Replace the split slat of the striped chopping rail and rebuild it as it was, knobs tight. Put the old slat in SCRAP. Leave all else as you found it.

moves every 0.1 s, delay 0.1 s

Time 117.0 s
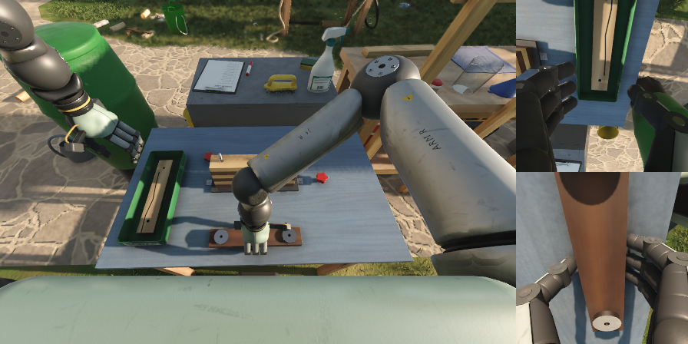C556 R496656296500600500502500400054t500462645i523534646m500534646r477534646e551545326 L405598336500600500400500498060t500540645i523462647m500462647r477463647e366516276 E500556

R501501499t500513498i500493499m500494499r500493499
Rt500525494i500487498m500487498r500487498
Rt500534489i500482496m500482496r500482496
R501499499
R501494499t500533489i500481496m500481496r500481496
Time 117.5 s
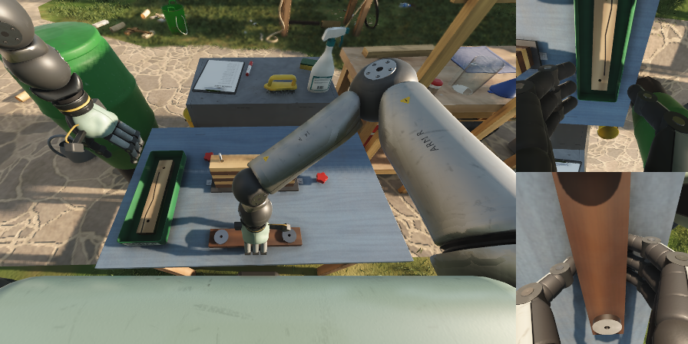C556 R496657296500600500502500400050t500465645i523533646m500533646r477533646e551546326 L405598337500600500400500498060t500540645i523462647m500462647r477463647e366516276 E500556

R501487499
R500473499
R500461498
R501450499e507462495
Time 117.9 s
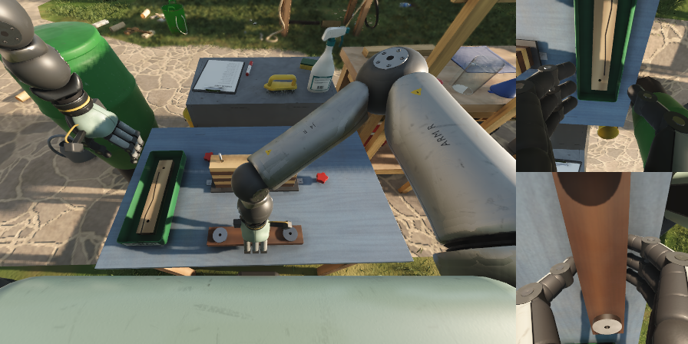C556 R496649296500600500502500400050t500465645i523532647m500532647r477532646e552542326 L405598336500600500400500498060t500540645i523462647m500462647r477463647e366516275 E500556

R501444499e510458493
R501442499e512459491
R501444502e514462489
R501448511e518465488
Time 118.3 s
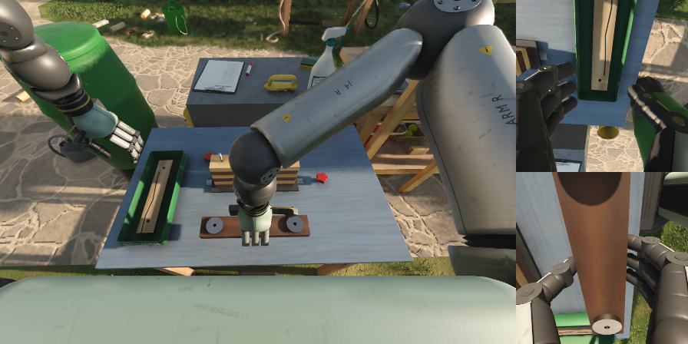C556 R496629296500600500502501400050t500465645i523532647m500532647r477532647e556524323 L405598336500600500400500498060t500540645i523462647m500462647r477463647e366516276 E500556

R500451521e520470488
R500463534e516471486
R500477545e509476487
R500487552e505489494
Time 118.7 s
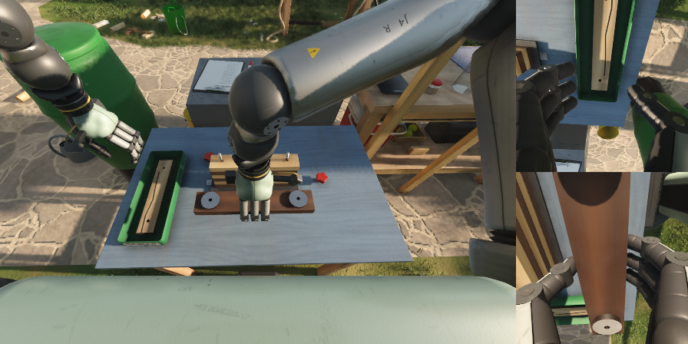C556 R496608308500600500502500400050t500465645i523532647m500532647r477532647e564510318 L405598337500600500400500498060t500540645i523462647m500462647r477463647e366516276 E500556

R500494554e499499499
R500498555e495503502
R500499553e491504503
R501498549e489504503
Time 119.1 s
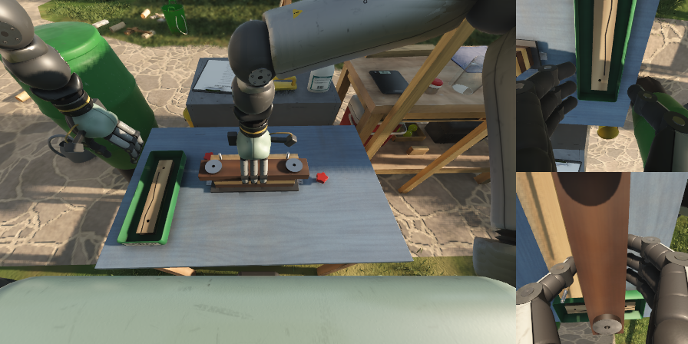C556 R496606332500600499502499400050t500465645i523532647m500532647r477532647e565508316 L405598336500600500400500498060t500540645i523462647m500462647r477463647e366516275 E500556

R501498543e487505503
R500501532e488505503
R500504519e490505503
R501507507e494506503
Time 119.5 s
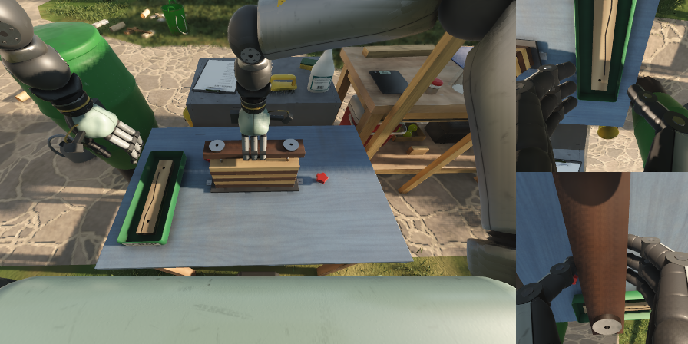C556 R496607349500600499502499400050t500465645i523532647m500532647r477532647e560510318 L405598336500600500400500498060t500540645i523462647m500462647r477463647e366516275 E500556

R502509501e497507503
R501505498e498505502
Re498502501
hold
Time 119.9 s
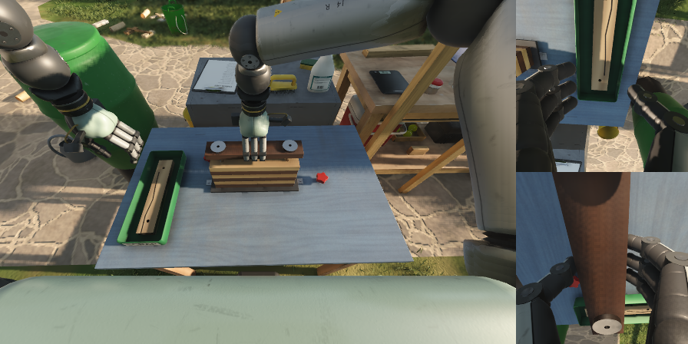C556 R496611350500600500502500400050t500465645i523532647m500532647r477532647e559512319 L405598336500600500400500498060t500540645i523462647m500462647r477463647e366516275 E500556

hold
R501500499
R501503499
R501504499
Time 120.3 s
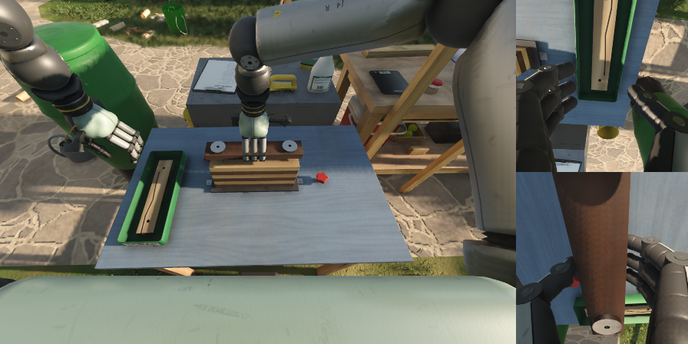C556 R496611351500600500501500400050t500465645i523532647m500532647r477532647e559512319 L405598336500600500400500498060t500540645i523462647m500462647r477463647e366516275 E500556

R501503499
hold
R501498498
hold
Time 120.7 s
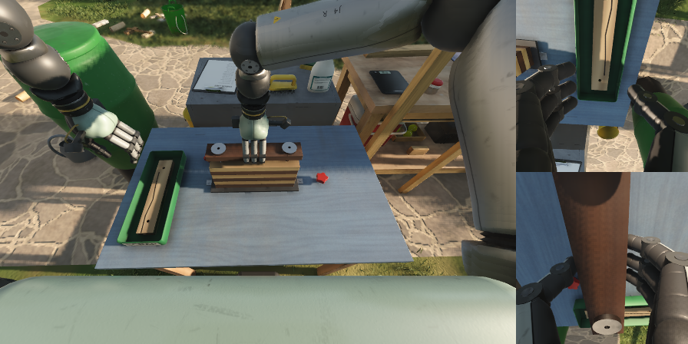C556 R496613351500600500501500400050t500465645i523532647m500532647r477532647e559513319 L405598336500600500400500498060t500540645i523462647m500462647r477463647e366516275 E500556

hold
R501501499
R501504499
R501507498
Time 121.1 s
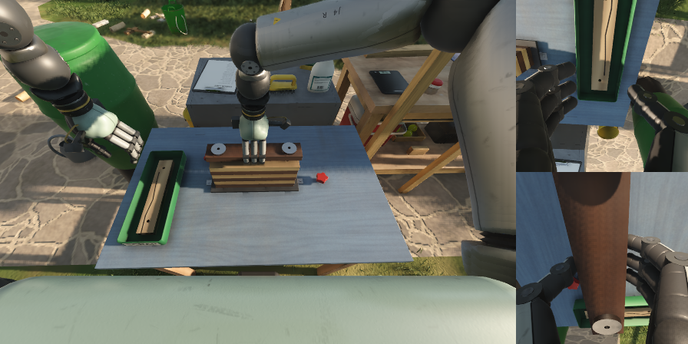C556 R495613351500600500501500400050t500465645i523532647m500532647r477532647e559514320 L405598336500600500400500498060t500540645i523462647m500462647r477463647e366516275 E500556

R501507499
R501506499
R502504499
R502501498
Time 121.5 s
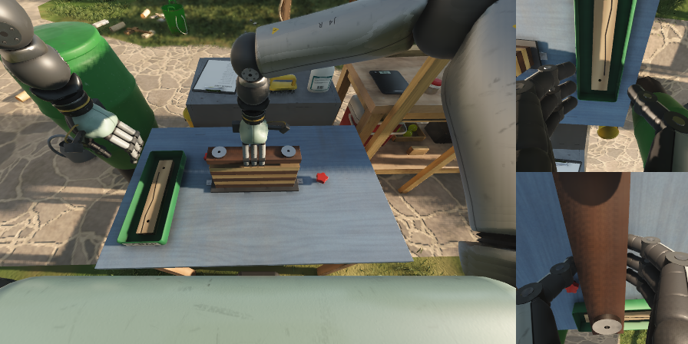C556 R495617351500600500501500400050t500465645i523532647m500532647r477532647e558516320 L405598336500600500400500498060t500540645i523462647m500462647r477463647e366516275 E500556

R501499498
hold
hold
R501502499
R501507499t500525493i500486497m500486497r500486497
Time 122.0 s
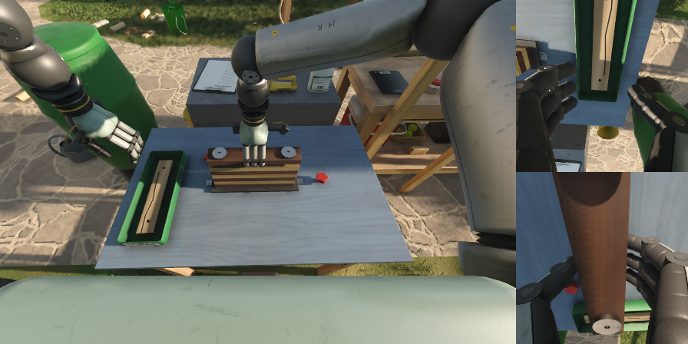C556 R495618350500600500501500400050t500465645i523532647m500532647r477532647e558517321 L405598336500600500400500498060t500540645i523462647m500462647r477463647e366516275 E500556

R501508499t500509498i500495499m500495499r500495499
R501506499t500499500i500501500m500501500r500501500
hold
Ri500501500m500501500r500501500
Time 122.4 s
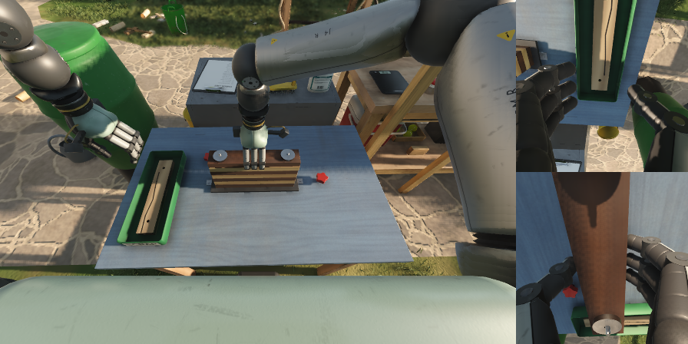C556 R495622351500600500502500400052t500464645i523533647m500533647r477533647e558519321 L405598336500600500400500498060t500540645i523462647m500462647r477463647e366516275 E500556

Rt500499500i500501500m500501500
Rt500498500i500503500m500503500r500503500
Rt500495500i500506500m500506500r500506500
Rt500495500m500505500r500505500
Rt500497500
